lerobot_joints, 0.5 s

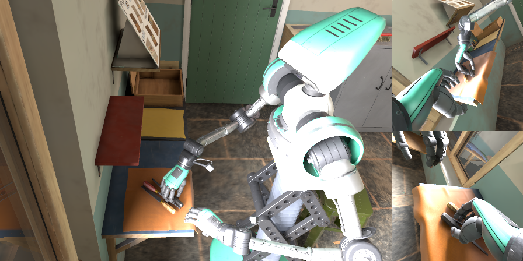R joints 23 17 -45 97 27 -61 0, 444 27 26, 2 1 -100, 69 72 2, 23, tips 15 29 124, 21 66 126, 4 68 126, -13 62 121, -28 64 109. L joints -28 42 4 120 92 -37 -63, 361 191 74, 31 -36 -88, -57 67 -47, 54, tips 14 -12 124, 21 -81 125, 4 -82 125, -13 -82 122, -27 -85 109. Torso joints 365. Base. Camera 488 904 1063, -9 -78 -62, -100 6 7
{"right_j1.pos": 22.9, "right_j2.pos": 17.1, "right_j3.pos": -45.4, "right_j4.pos": 96.6, "right_j5.pos": 26.8, "right_j6.pos": -61.2, "right_j7.pos": -0.3, "right_grip.pos": 24, "right_thumb_x.pos": 14.9, "right_thumb_y.pos": 29.4, "right_thumb_z.pos": 123.6, "right_index_x.pos": 20.7, "right_index_y.pos": 66.5, "right_index_z.pos": 125.6, "right_middle_x.pos": 4.2, "right_middle_y.pos": 67.6, "right_middle_z.pos": 125.6, "right_ring_x.pos": -13.0, "right_ring_y.pos": 61.8, "right_ring_z.pos": 121.1, "right_little_x.pos": -28.0, "right_little_y.pos": 64.3, "right_little_z.pos": 109.4, "left_j1.pos": -28.3, "left_j2.pos": 41.8, "left_j3.pos": 3.5, "left_j4.pos": 119.5, "left_j5.pos": 91.5, "left_j6.pos": -36.9, "left_j7.pos": -62.6, "left_grip.pos": 57, "left_thumb_x.pos": 14.5, "left_thumb_y.pos": -12.3, "left_thumb_z.pos": 124.1, "left_index_x.pos": 21.0, "left_index_y.pos": -81.4, "left_index_z.pos": 125.2, "left_middle_x.pos": 4.1, "left_middle_y.pos": -82.0, "left_middle_z.pos": 124.9, "left_ring_x.pos": -12.9, "left_ring_y.pos": -82.1, "left_ring_z.pos": 121.5, "left_little_x.pos": -27.4, "left_little_y.pos": -84.7, "left_little_z.pos": 109.2, "t1.pos": 365.2, "forward.pos": 0.0, "left.pos": 0.0, "turn_left.pos": 0.0}

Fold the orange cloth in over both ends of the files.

{"right_j1.pos": 23.3, "right_j2.pos": 16.8, "right_j3.pos": -40.3, "right_j4.pos": 102.0, "right_j5.pos": 19.6, "right_j6.pos": -69.4, "right_j7.pos": 12.3, "right_grip.pos": 29, "right_thumb_x.pos": 14.9, "right_thumb_y.pos": 24.8, "right_thumb_z.pos": 124.4, "right_index_x.pos": 20.7, "right_index_y.pos": 68.5, "right_index_z.pos": 125.7, "right_middle_x.pos": 3.8, "right_middle_y.pos": 68.6, "right_middle_z.pos": 125.9, "right_ring_x.pos": -13.0, "right_ring_y.pos": 69.7, "right_ring_z.pos": 121.1, "right_little_x.pos": -28.0, "right_little_y.pos": 70.9, "right_little_z.pos": 109.4, "left_j1.pos": -28.2, "left_j2.pos": 41.8, "left_j3.pos": 3.5, "left_j4.pos": 119.5, "left_j5.pos": 91.5, "left_j6.pos": -37.0, "left_j7.pos": -62.6, "left_grip.pos": 57, "left_thumb_x.pos": 14.6, "left_thumb_y.pos": -12.0, "left_thumb_z.pos": 124.1, "left_index_x.pos": 21.0, "left_index_y.pos": -81.6, "left_index_z.pos": 125.2, "left_middle_x.pos": 4.1, "left_middle_y.pos": -82.2, "left_middle_z.pos": 124.9, "left_ring_x.pos": -12.8, "left_ring_y.pos": -82.3, "left_ring_z.pos": 121.5, "left_little_x.pos": -27.3, "left_little_y.pos": -84.7, "left_little_z.pos": 109.3, "t1.pos": 365.3, "forward.pos": 0.1, "left.pos": 0.2, "turn_left.pos": 0.0}
